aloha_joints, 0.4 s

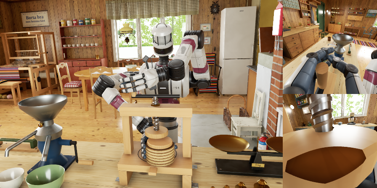R joints 113 13 49 97 -18 62 44, 739 36 143, 91 42 -4, 42 -91 0, 115, tips 0 -66 147, 23 67 147, 0 67 147, -23 67 147. L joints 157 -9 12 79 94 -54 -25, 700 -111 409, 32 -92 -21, -95 -33 0, 0, tips 0 4 143, 23 2 146, 0 -10 149, -23 -4 146. Torso joints 140. Camera 1629 156 607, -95 -20 -24, -19 98 -5
[2.749, -0.156, 0.211, 1.381, 1.644, -0.948, -0.429, 0.00, 0.000, 0.004, 0.143, 0.023, 0.002, 0.146, 0.000, -0.010, 0.149, -0.023, -0.004, 0.146, 1.968, 0.233, 0.859, 1.700, -0.312, 1.081, 0.775, 0.91, 0.000, -0.066, 0.147, 0.023, 0.067, 0.147, 0.000, 0.067, 0.147, -0.023, 0.067, 0.147, 0.140]

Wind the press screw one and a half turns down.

[2.750, -0.155, 0.211, 1.384, 1.645, -0.948, -0.430, 0.00, 0.000, 0.004, 0.142, 0.023, 0.002, 0.145, 0.000, -0.006, 0.146, -0.023, -0.003, 0.145, 1.967, 0.216, 0.866, 1.733, -0.294, 1.121, 0.756, 0.79, 0.000, -0.059, 0.149, 0.023, 0.061, 0.149, 0.000, 0.062, 0.149, -0.023, 0.061, 0.149, 0.140]
